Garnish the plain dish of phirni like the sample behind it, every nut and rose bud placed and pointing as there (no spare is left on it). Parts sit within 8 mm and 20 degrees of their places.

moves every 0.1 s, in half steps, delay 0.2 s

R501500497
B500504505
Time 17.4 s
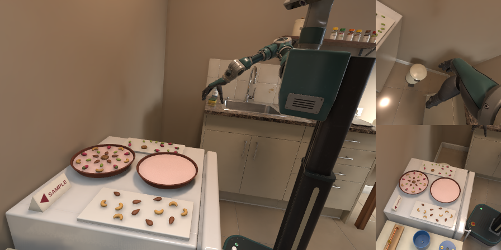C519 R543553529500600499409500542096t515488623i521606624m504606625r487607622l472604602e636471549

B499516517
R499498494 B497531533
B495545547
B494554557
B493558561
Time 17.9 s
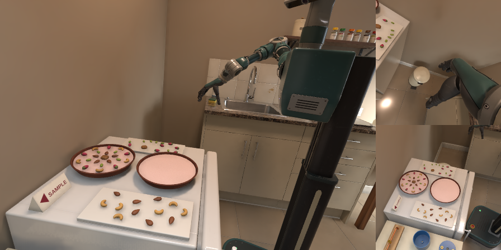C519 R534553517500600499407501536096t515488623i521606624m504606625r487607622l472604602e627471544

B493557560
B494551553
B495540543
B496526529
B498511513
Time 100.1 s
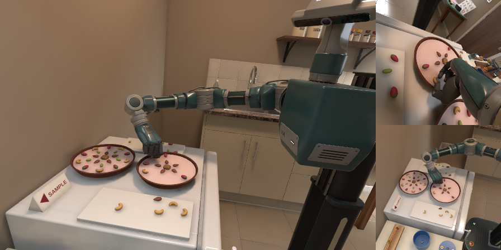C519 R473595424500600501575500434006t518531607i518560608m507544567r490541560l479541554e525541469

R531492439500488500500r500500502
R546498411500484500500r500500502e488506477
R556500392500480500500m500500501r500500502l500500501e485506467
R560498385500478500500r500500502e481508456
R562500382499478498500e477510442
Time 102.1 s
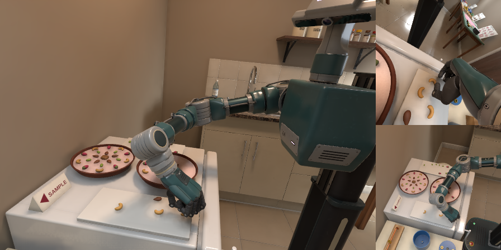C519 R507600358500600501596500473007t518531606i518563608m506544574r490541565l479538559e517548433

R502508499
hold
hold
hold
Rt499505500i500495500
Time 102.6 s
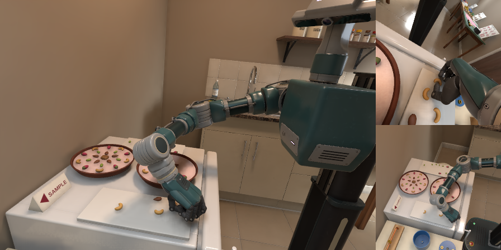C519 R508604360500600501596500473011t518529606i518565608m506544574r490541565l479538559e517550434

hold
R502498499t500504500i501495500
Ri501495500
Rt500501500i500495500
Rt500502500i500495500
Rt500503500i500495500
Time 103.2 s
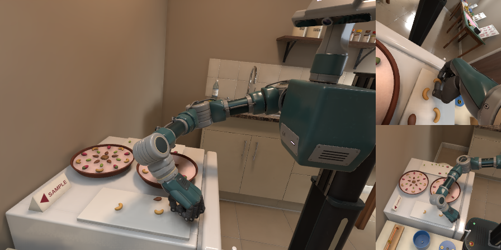C519 R508603360500600501596500473003t518533606i519559608m506544574r490541565l479538559e517550434

Rt500502500i501495499
Rt500500499i500498498m500500499l500501500
Rt501502498i501497497m500500497r500500497l500501498
R502490504l501500497
R502478512t501504498i501497499m500500497l501500497
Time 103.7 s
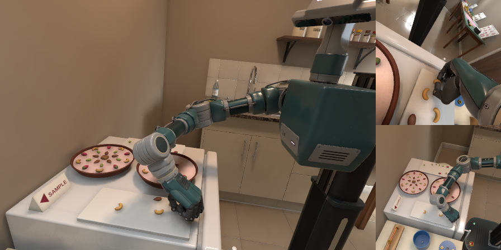C519 R508603360500600501596500473000t517534607i519555608m506544574r490541565l479539559e517550434

R505464536500498500500m500500497r500500497l501500498
R509460565500494500500m500500497l500501498
R513464597500492500500i500497499m500500497r500500497e511478589
R515472619500492500500e521480604
R516486629502492499500m500500498r499501498l500501499e533486609
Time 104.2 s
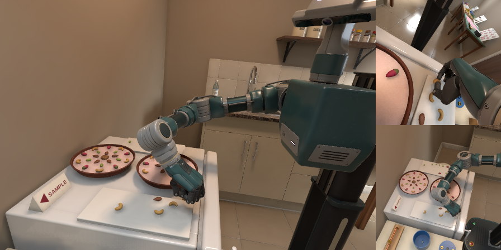C519 R509596370500600500597500476000t518534606i519555608m506544569r490541561l479540555e517548442

R517498627502490499500e540492601
R515506605502492499500e538494582
R512510579501494497500
R508512545501496497500
R504510520
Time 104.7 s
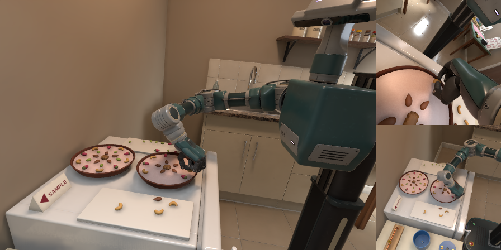C519 R513594402499600500598501483000t518534606i519555608m506544566r490541559l478541554e526544469

R502506504
hold
R502500499
R502500499
Rt500503499i500498499
Rt500501500i500499500
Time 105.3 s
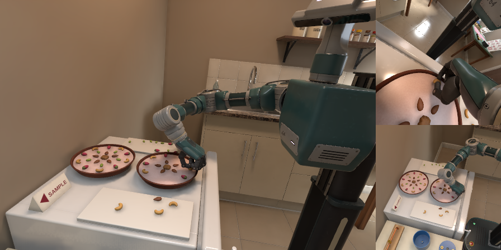C519 R514596406500600500599500484000t518534606i519555608m506544566r490541559l478541554e529544474

R501502497t500499500i500501500
Rt500498500i500502500
Rt500498500i500503500
R502498499t500497500i499505500m500500501r500500501l500500501
R501496497i499506500m500500502r500500502l500499502
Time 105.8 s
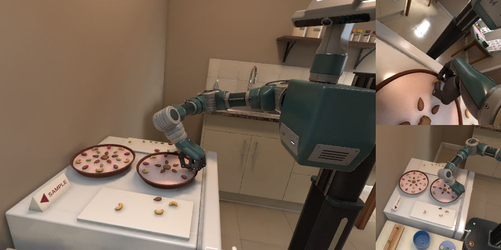C519 R514596406501600500599500484002t518533606i519556608m506544566r490541559l478541554e529545474

R494488485501508502500t500499500m500500506r500500504l500499504
R486482469501520502500t500501500m500500502
R473476444500540500500m500500502r500500503l501499503
R461476421500556500500m500500502r500500502l501499502
R450484404501568502500m500499503r500500502l501500501e477496460
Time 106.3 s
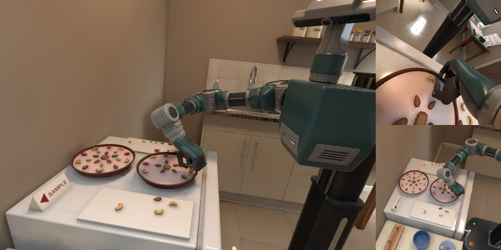C519 R511593402500600501596500474007t518531607i518562608m506544570r490541563l478540558e528544472

R446496397499574503500m500500502l500500501e479500459
R444508394499578503500m500500502r500499501e483508459
R447518395499578503500r500499501e484512456
R450526400499572503500e486512456
R455530411499564503500e489512458
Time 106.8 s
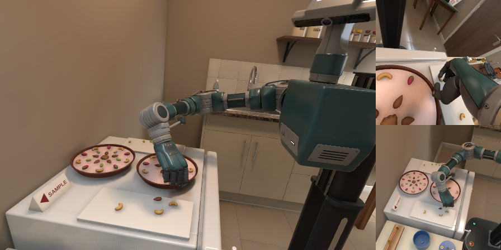C519 R497592376501600502560501420006t518532607i518563608m506543573r490541565l478539559e523544462

R467526434497548504500e492510468
R480518458497530504500
R492510481499516503500
hold
hold
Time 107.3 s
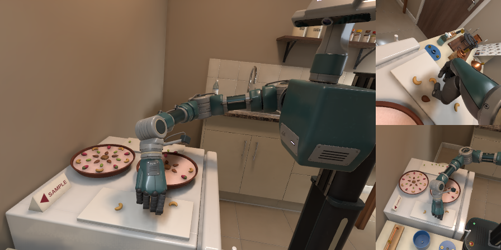C519 R487598359500600501520501402006t518532607i518563608m506543574r490540566l478539560e519547452

hold
R508514498t500497500i500503500
R512528498
R511528499
R505516497
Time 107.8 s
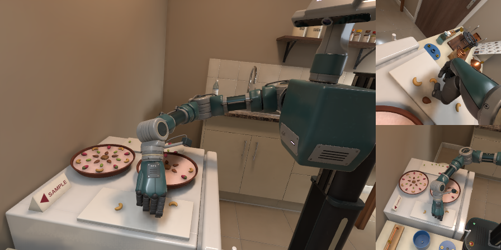C519 R488599359500600501519501402007t518531606i518563608m506543574r490540566l478539560e520547452

R504508498
hold
hold
Rt500503500i500497500
Rt500505500i500495500
R501498497i500495500
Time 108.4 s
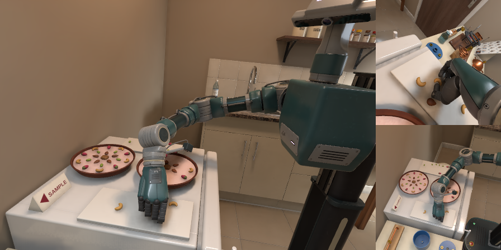C519 R489603359500600501519501402010t518529607i518565608m506543574r490540566l478539560e520550452

Ri501495500
Ri501495500
R502500499t500501500i501495500
Rt500502500i500495500
Rt500503500i500495500
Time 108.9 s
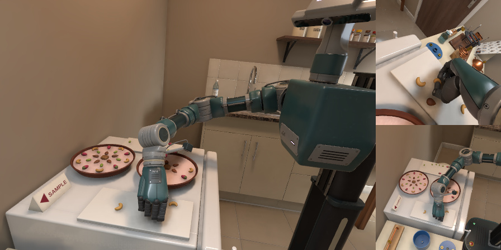C519 R489603358500600501519501402001t518534607i519558608m506543574r490540566l478539560e520550452

Rt500500499i500499499
R502498499t500501498i501497497m500500498r500500498l501500498
R501490502m500500497r500500497
R502478508t500504499i500497499m500500497l501500497
R507466530500502500500m500500497r500500497
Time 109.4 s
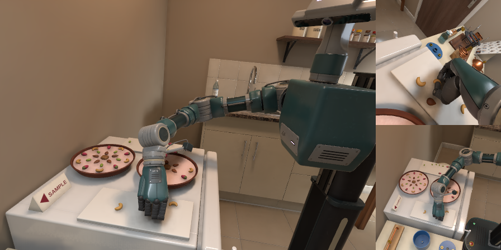C519 R489603359500600501519501402000t517534606i519555607m506543573r490540565l479539559e520550452

R514458556500504500500m500500497r500500497l500500498
R517462584500508500500m500500497l500501498e528476583
R521474600500508500500t501503498m500500497r500501498l500501498e539480592
R519494592499506498500e544494581
R517506570501506497500e537500557
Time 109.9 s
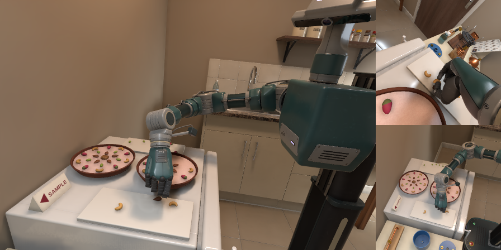C519 R491594373499600501515501401000t517535607i519555608m507543568r490540561l479540555e524545464

R509512538
R506510515
R502506504
R502502499
hold
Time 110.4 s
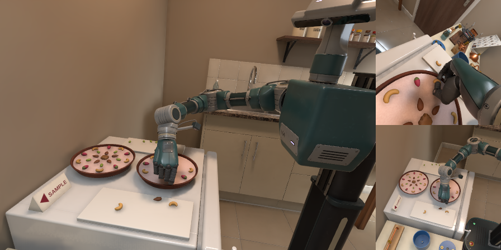C519 R494595387500600500512500401000t518535607i519555608m507543567r490541560l478540554e532545478

hold
Rt500502499i500498499
R501502497t500501500i500499500
Rt500499500i500501500
Rt500498500i500502500
R504498498t500497501i500503500
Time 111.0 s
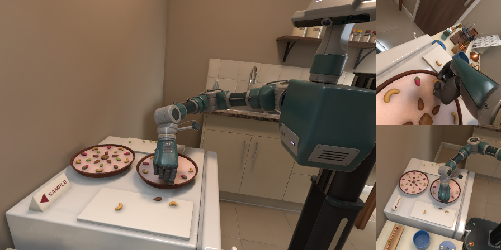C519 R494596387501600501512501401000t518535607i519555608m507543567r490541560l478540554e532545478

R504496498t500496500i499505500
R502490499t500498500i499506500m500500504r500500502l500500502
R500486496t500500499i499504500m500500505r500498503l501498503
R502486483501502502500m500500506r500498503
R506490463500504500500m500501503r500499503l501499503
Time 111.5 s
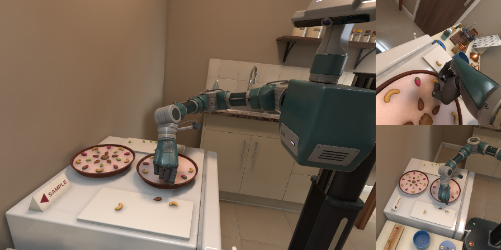C519 R494595387500600501512501401006t518531607i518560608m507543567r490541560l478540555e532544478

R510498438500506500500m500500502
R513506421500508500500m500500502
R510514429500508500500r500501501e475504457
R509520452500506500500r500501501l500500501
R504518478r500501501
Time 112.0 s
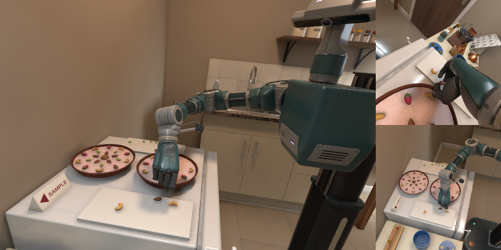C519 R496594375500600501508501400006t518532606i518562608m507543573r490539564l479539559e527545471

R503516494r500500501
hold
hold
hold
R503500496
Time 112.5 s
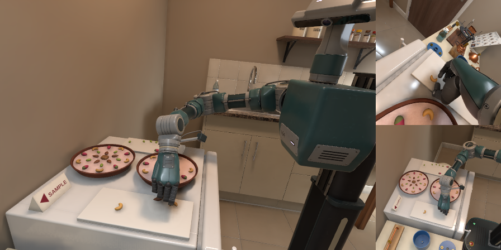C519 R497598369501600501505501400006t518532606i518562608m507543574r490540566l479539560e525546466

hold
R503500496
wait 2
R501500497
hold
R503502496t500497500i500503499
R509514495
R513526495i500503500
R512526496
R505518497
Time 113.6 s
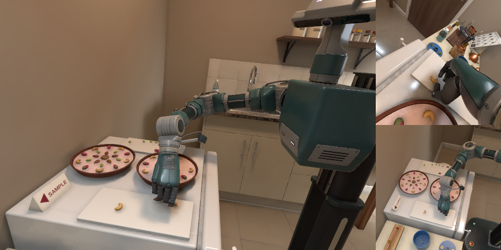C519 R497599368501600501505501400009t518530606i518564607m507543574r490540566l479539560e525547466

hold
hold
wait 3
R500500500
hold
hold
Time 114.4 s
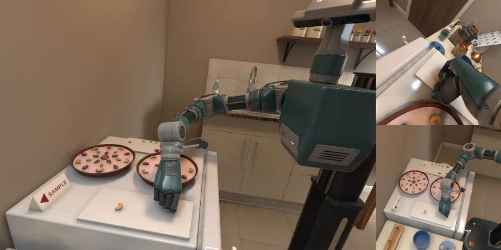C519 R498603368501600501505501400010t518529606i518565608m507543574r490540566l479539560e526549466

hold
Rt500505500i500495500
R501498497
Ri500495500
Ri501495500
R504500498i501495500
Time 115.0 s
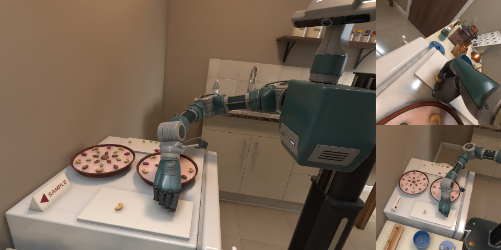C519 R498603368501600501505501400004t518533606i518562608m507543574r490540566l479539560e526549466

Rt500501500i501495500
Rt500502500i500495500
Rt500503500i500499500
Rt500501499i500498499m500500499
R502498499t500502498i500497497m500500497r500500497l500501498
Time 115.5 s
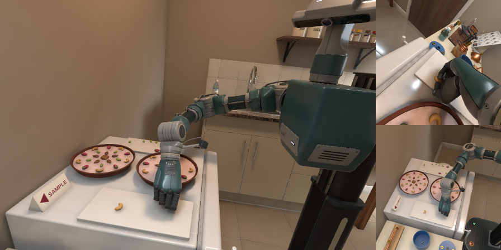C519 R498603368501600501505501400000t518534607i519556609m507543574r490540566l479539560e526549466

R501490497l501500497
R500476500t501503499i501496498m500500497r500500497
R502460512501504502500m500500497r500500497l501500497
R502450535500508500500m500500497
R502446569500514500500t500503499m500500497r500501498e530464566
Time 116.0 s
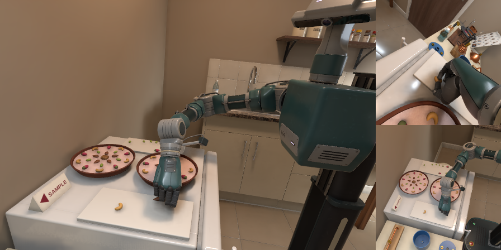C519 R498600369500600501505501400000t518535606i519555608m507543571r490540563l479539557e526548466

R502448598500520500500e550462587
R503460618500524500500m500501498r500501498l500501499e568470595
R504480629500526500500e583480594
R503502631502526499500
R503518631502526499500
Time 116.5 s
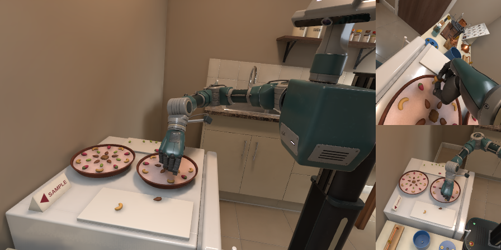C519 R499588393500600500488500401000t517535606i519555608m507544567r491541560l479540555e536539485

R503530622502524499500
R504532611502522499500
R503526580502516499500
R503518548500510500500
R501510520
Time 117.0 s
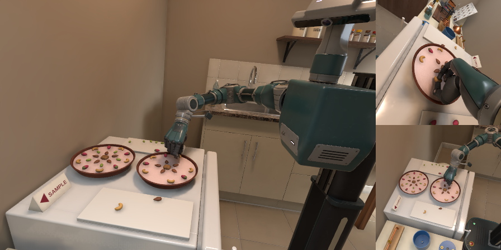C519 R499593426500600500466501406000t517535606i519555608m507544567r491541559l479540554e561538504

hold
R501498497503500501500
hold
hold
R503502496t500502499i500497499
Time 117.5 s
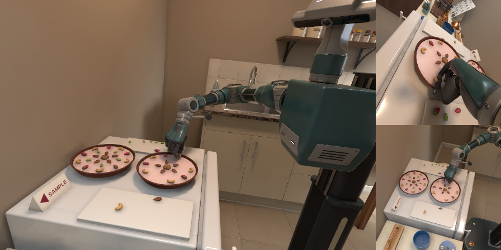C519 R499595430500600501463501407000t517535606i519555608m507544567r491541559l479540554e566538506

Rt500501500i500499500
Rt500499500i500501500
R502500499t500498500i500502500
R502498499t500497500i500502499
R500496500t500496500i499506499m500500501r500500501l500500501
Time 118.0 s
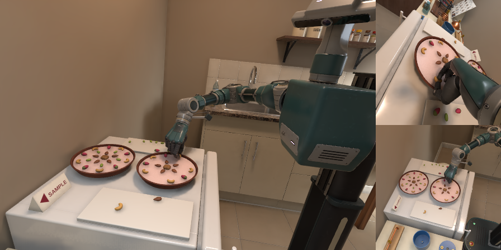C519 R499596430500600501463501407000t517534606i519556608m507544567r491541559l479540554e566538506

R494488510500496500500i499507499m500499504r500500503l500499502e501490502
R484482529500490500500i499505500m500499505r500500504l500498503e501490502
R466478561500482500500m499500505e495494498
R451478587499472498500m499500504l500500502e489496497
R439490604499466498500r499500502e470502486
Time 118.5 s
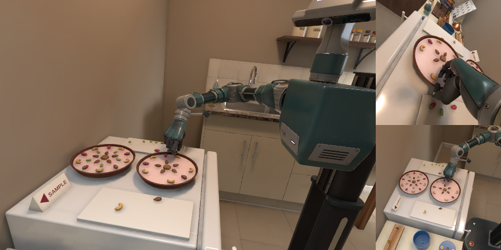C519 R497593435500600501468501405007t517530606i518563607m507543571r491541562l479539557e566537506

R436508610502464499500l500500502e454510477
R439524607502466499500r500500502e443512469
R445526594502470499500l500500501
R461522568502476499500
R477516542503484501500
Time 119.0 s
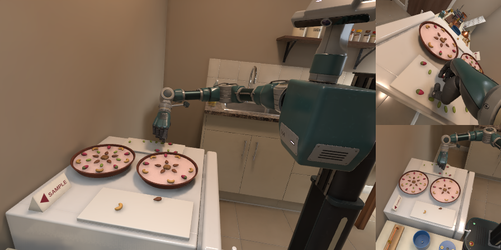C519 R480594463500600500497500400008t517530606i518563608m506543574r490541565l478538559e558538502

R491508518r500499501
R500502504
hold
hold
R508516498500498500500
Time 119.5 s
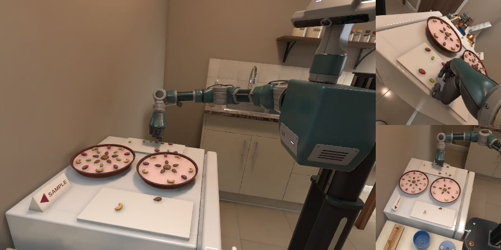C519 R475597471500600500507500400008t517530606i518563608m506543574r490540566l478539559e550539496

R514532497
R512530498
R507518496
hold
hold
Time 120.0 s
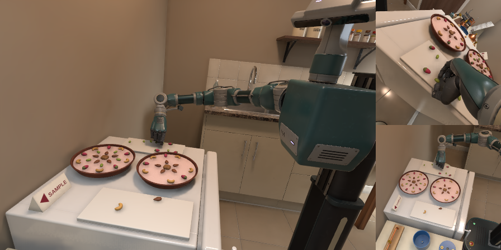C519 R477602471500600500508500400008t517530606i518563608m506543574r490540566l478539559e551542497

hold
Rt500502500i500497500
Rt500505500i500495500
Ri501495500
Ri501495500
Rt500502500i501495500
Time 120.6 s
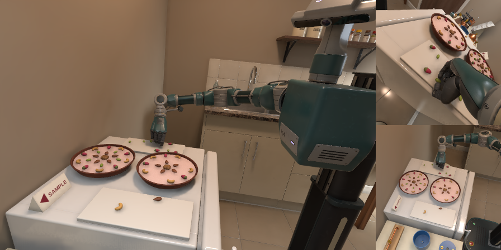C519 R477603471500600500508500400004t517533606i518560608m506543574r490540566l478539559e551542497

Ri500495500
Rt500498500i500499499
Rt500501499i500498498m500500498r500501498l501501499
R503498496t501501498m500500497r500500497l501501497
R507488483t501503498i501497499
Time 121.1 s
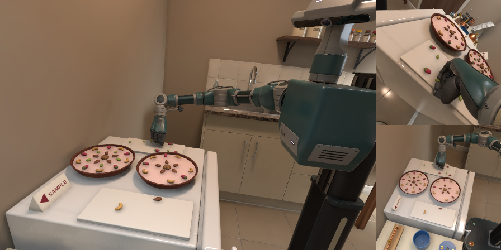C519 R477603471500600500508500400000t517535606i519556609m506543574r490540566l478539559e551542497

R515476465500502500500m500500497r500500497
R528464433500506500500t500503499i500497499m500500497r500500497l500500498
R539456407501508502500m500500497l500500498e527480522
R547460387501510502500m500500497r500501497
R551468378500512500500m500501498l500501498
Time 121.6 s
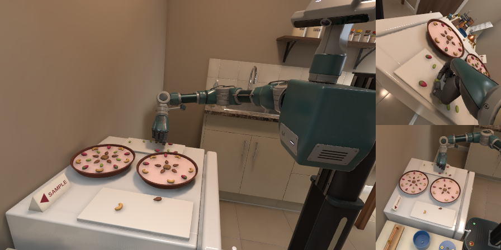C519 R481597461500600501505501400000t518535606i519555608m506543569r491540562l479540556e554541499

R553482373497510499500
R553494373498510501500
R554504375498512501500e486502491
R553508377498512501500
R545512395498508501500
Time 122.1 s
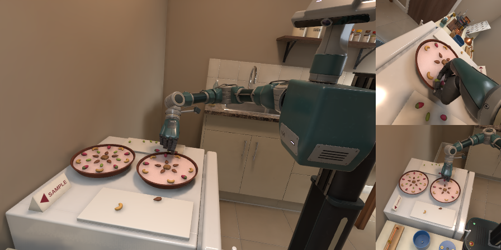C519 R495593429500600501495501400000t518535606i519555608m506544567r491541559l479541553e557539501

R535518421500506500500
R521518453
R511514478498502501500
R505508493
hold
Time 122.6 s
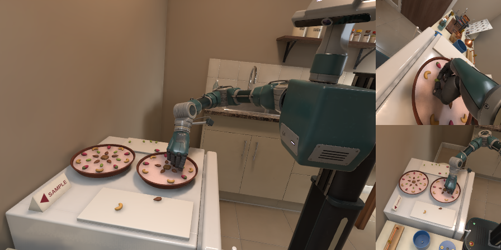C519 R504597408500600501489501401000t518535606i519555608m506544567r491541559l479541553e551541497

hold
R501500497t500502499i500498499
R501502497t500501500i500499500
R502502499t500499500i500501500
R502500499t500498500i500502500
R502498499t500497501i500503500
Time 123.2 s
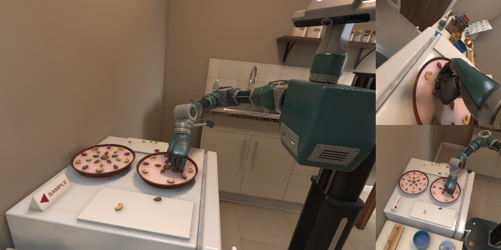C519 R504598407500600500489500401000t518535606i519555608m506544567r491541559l479541553e551542496

R502496499t500496500i499505500m500500501r500500501l500500501
R498488501500502500500t500497500i499506500m500499503r500500502
R495482507500504500500t500499500m500498504r499500504l500500503
R484480529500510500500m500499504
R469480552502518499500m500499503r499500503
